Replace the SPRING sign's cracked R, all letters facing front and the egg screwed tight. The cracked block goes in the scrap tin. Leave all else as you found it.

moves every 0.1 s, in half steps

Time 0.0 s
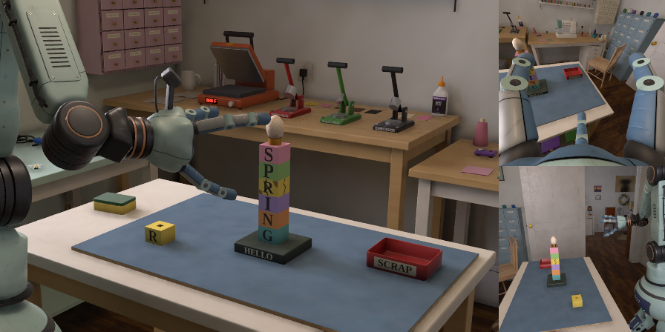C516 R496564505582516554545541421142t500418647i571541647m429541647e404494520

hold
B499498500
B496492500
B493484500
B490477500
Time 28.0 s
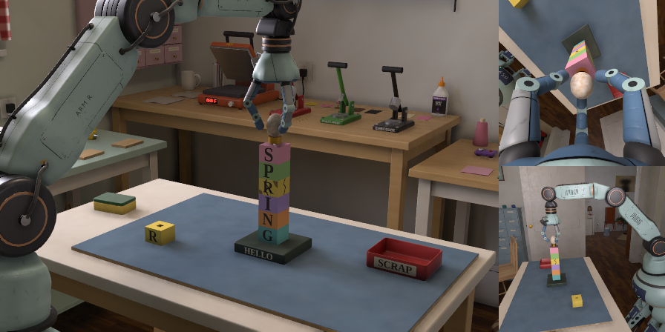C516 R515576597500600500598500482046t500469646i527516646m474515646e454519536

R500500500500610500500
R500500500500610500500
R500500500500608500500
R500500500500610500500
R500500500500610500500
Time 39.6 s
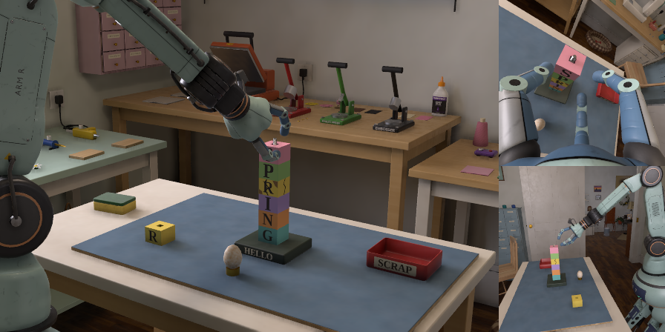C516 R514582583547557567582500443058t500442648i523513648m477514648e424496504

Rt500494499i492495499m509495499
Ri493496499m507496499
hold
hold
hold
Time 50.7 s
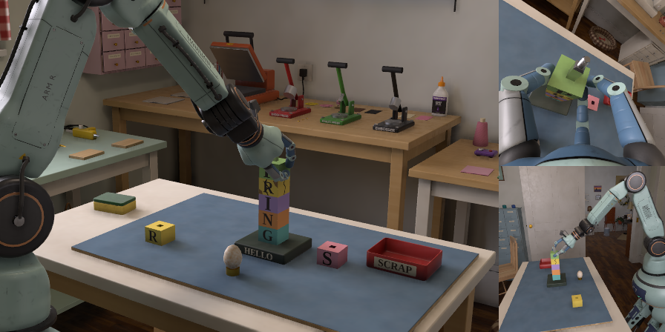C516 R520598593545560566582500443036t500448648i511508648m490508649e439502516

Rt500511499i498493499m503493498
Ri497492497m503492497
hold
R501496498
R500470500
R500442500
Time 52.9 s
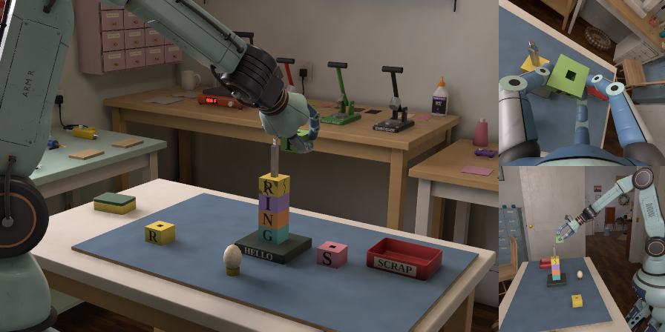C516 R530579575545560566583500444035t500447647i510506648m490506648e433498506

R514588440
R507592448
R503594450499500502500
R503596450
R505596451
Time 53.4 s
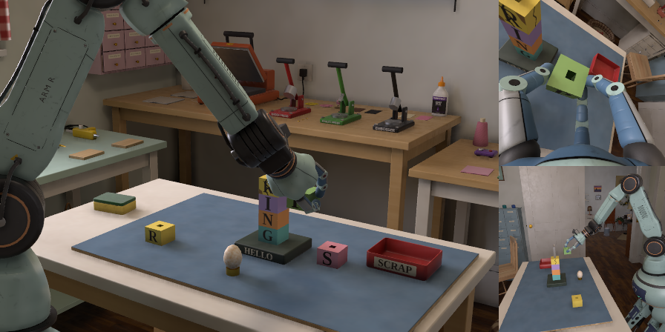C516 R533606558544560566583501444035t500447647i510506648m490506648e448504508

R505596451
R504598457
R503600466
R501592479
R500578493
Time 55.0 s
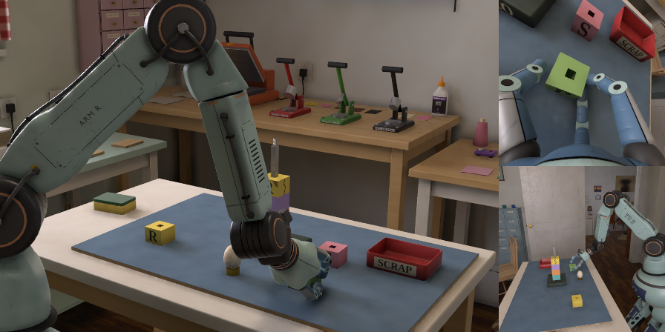C516 R534641548544560566583500444046t500436646i513507648m489507647e475522509

Ri499500500m497501501
R500500500t500499501m497502501
Rm496502501
Rm495503502
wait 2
R503492499m496502502
R505480496m497501502
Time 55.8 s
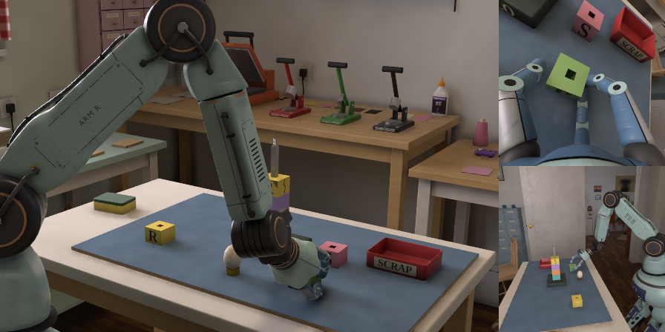C516 R534640548544561566583500445049t500434647i512507648m486509649e475522509

R502460494m500499500
R497442493i501501500m501499499
R498420503496500502500i502501500m500499499
R500404514492500505500m500500499
R502398530488502507500i501501499m500500499
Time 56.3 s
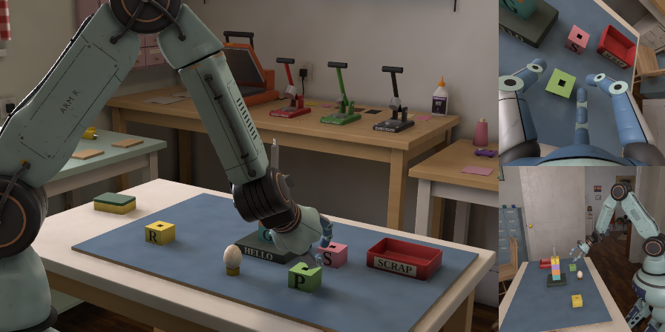C516 R534622548543563565583500445050t500434647i514508648m485509648e461510507

R503402544486502510500m501499499
R497410557484500511500i500500499m501499499
R488420568483502513500
R471436579483502513500
R458456585483502513500
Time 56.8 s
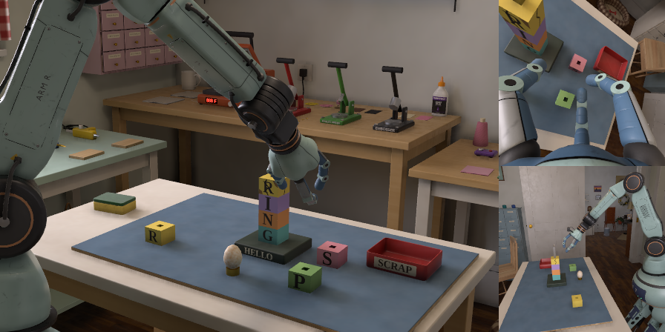C516 R531600564536576553583500444049t500434647i514508647m487508647e441501509

R450472586484502511500
R444482588484502511500
R452488576486502510500
R461490561490502508500
R477494533495500504500
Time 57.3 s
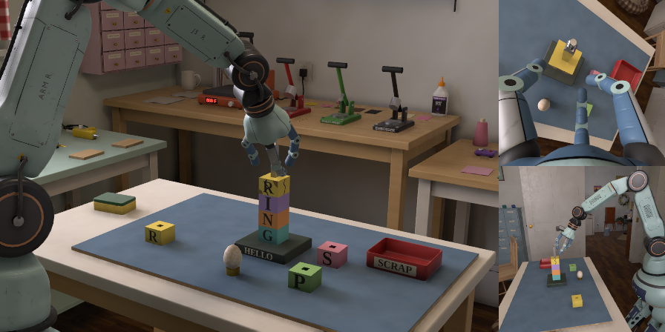C516 R518595586530586541581500442049t500434647i514508647m487508647e437501514

hold
hold
hold
R506520509
R513538517
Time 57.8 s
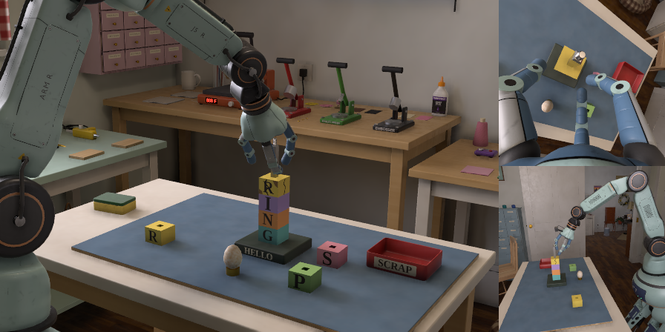C516 R517595587529586541582500442049t500434647i514508647m487508647e437502516

R517544522501498503500
R516540520
R511534516
R503524514
R499512509
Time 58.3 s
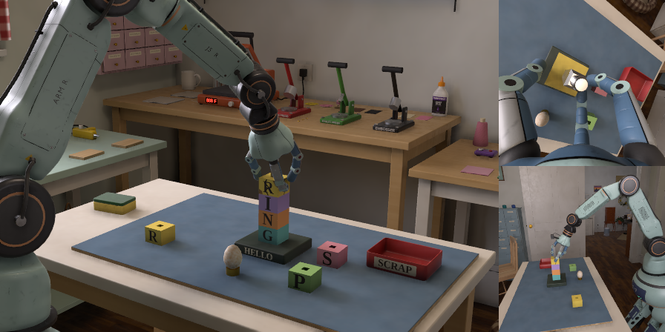C516 R520606593528587541582501443049t500434647i514508647m487508647e444506521

hold
R500500500
hold
Rt500510501i497498500m503499500
hold
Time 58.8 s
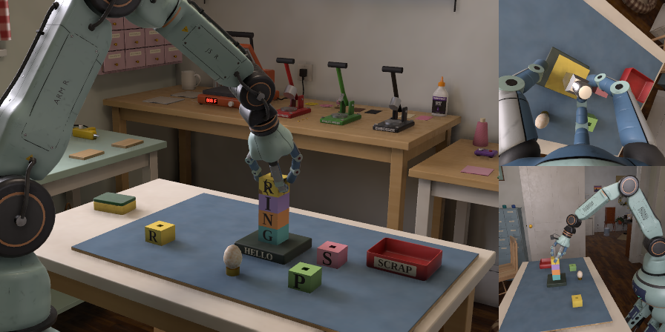C516 R520606593528587541582501443044t500440648i513507647m488507647e444506522

Rt500510501m503498500
Rt500509500i497498500m502498500
Rt500509500m502498500
Rt500511500m502498500
Ri498498500
Rt500511500i498497500m502496500
Rt500511499i498495499m502495499
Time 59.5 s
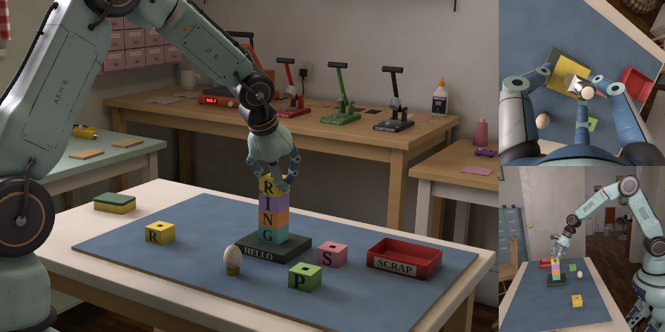C516 R520606593528587542582501443036t500447648i510507649m490507649e444506522

Ri497494498m502493498
Ri497492497m503492497
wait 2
R500470500
R500440500
R500424500
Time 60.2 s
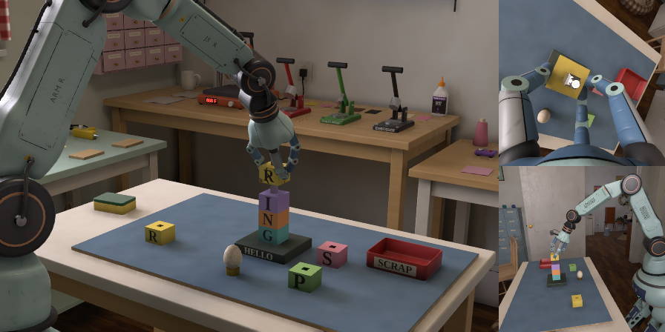C516 R520598593528587541582501443035t500446648i510506648m490506648e442505520

R500422500
R500420500
R502420501
R502426501
R500438500t500510499
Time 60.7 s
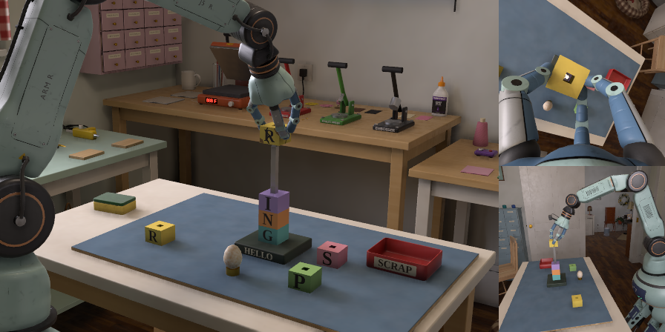C516 R520576593528587541582501443035t500447648i510506648m490506648e437501515

R500464500
hold
hold
hold
R524502477
R551504454500498500500
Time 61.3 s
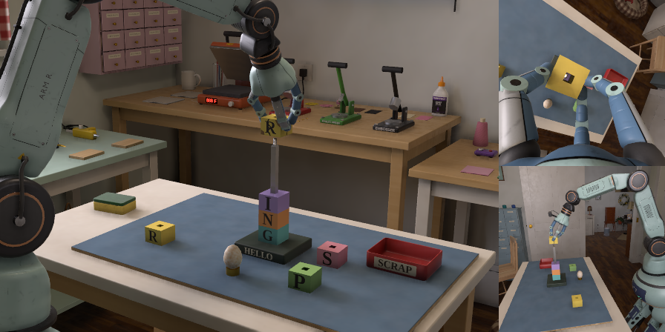C516 R522574591528587541582501443035t500446648i510506648m490506648e437501514

R570512445500496500500
R582522446500496500500
R587536456500496500500
R590546467
R584556480500498500500
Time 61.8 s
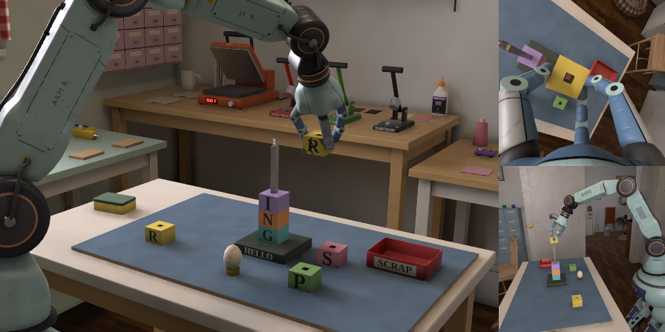C516 R544581578526587542584501446035t500446648i510506648m490506648e451507516

R579562491501496498500
R580566497501496498500
R581566499
R581568499501498498500
R578568500501496498500
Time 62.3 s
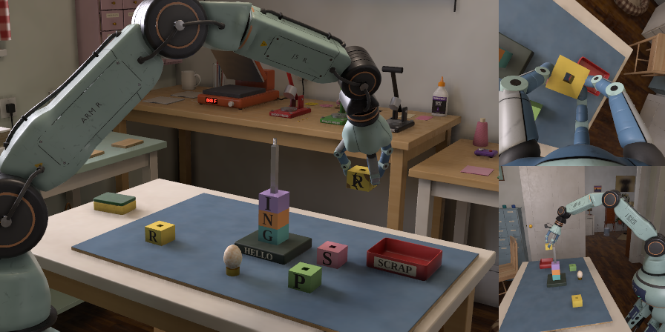C516 R566599577524587544586501449035t500446648i510506648m490506648e472524520

R578568500
R578568500501498498500
R575570501501496498500
R571572500
R549572501
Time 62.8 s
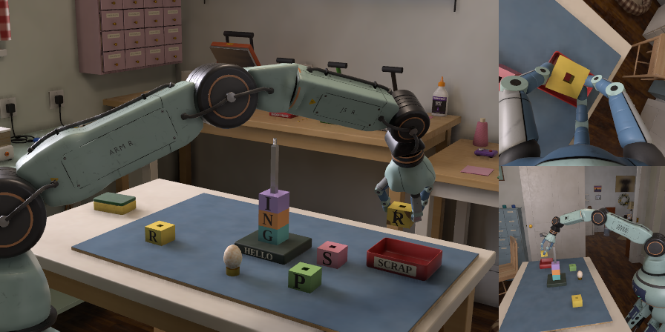C516 R587619577523587544588501452035t500446648i510506648m490506648e492553521

R523564501501498498500
R509536501
R503510499
R500500500
hold
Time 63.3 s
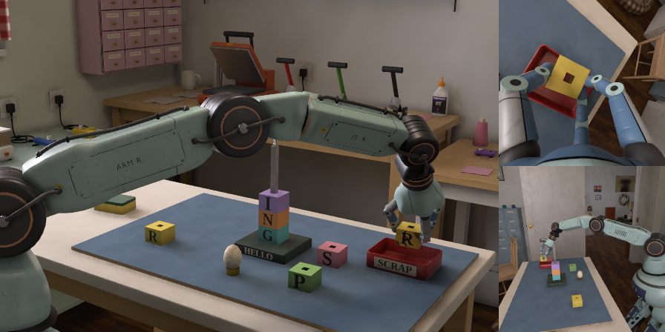C516 R591628576523586545588501452035t500446648i510506648m490506648e495561521

hold
hold
R493532496
R485560493
R489554495499498502500
